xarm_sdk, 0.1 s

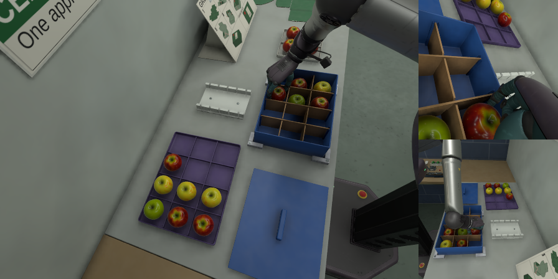R 481 -229 68, 1 1 -100, 70 71 2, 37, tips 15 11 124, 15 82 126, 6 45 63, -10 43 56, -22 42 51. Base. Camera 451 376 770, 27 -42 -87, -94 -33 -13
arm.set_servo_cartesian([481.3, -229.2, 67.9, 179.0, 0.0, 135.5])
arm.set_gripper_position(328)
arm.move_thumb(15.1, 11.2, 124.3)
arm.move_index(15.0, 81.7, 125.7)
arm.move_middle(6.1, 44.7, 63.2)
arm.move_ring(-10.0, 42.5, 56.0)
arm.move_little(-21.9, 41.9, 50.9)
base.move(0.0, 0.0, 0.0)

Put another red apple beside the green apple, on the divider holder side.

arm.set_servo_cartesian([481.2, -229.6, 65.1, 179.1, 0.1, 135.5])
arm.set_gripper_position(338)
arm.move_thumb(15.0, 9.7, 124.3)
arm.move_index(15.0, 83.3, 125.7)
arm.move_middle(6.1, 44.3, 63.2)
arm.move_ring(-10.5, 42.1, 56.7)
arm.move_little(-21.5, 41.9, 50.8)
